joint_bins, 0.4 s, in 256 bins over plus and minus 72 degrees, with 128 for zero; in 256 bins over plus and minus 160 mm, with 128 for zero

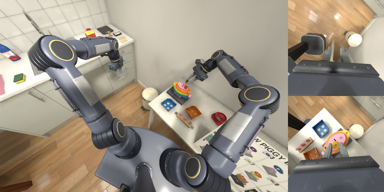R joints 9 61 30 48 -18 86 -99, 605 -108 199, -20 44 -88, 91 40 0, 24. L joints 34 25 21 86 -30 68 86, 469 400 220, 0 0 -100, 100 0 0, 29. Torso joints 590. Base. Camera 38 26 749, 49 20 -85, 37 -93 0

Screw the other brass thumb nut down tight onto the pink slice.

114 146 128 103 120 148 103 1 128 128 128 128 128 128 128 66 128 128 128 128
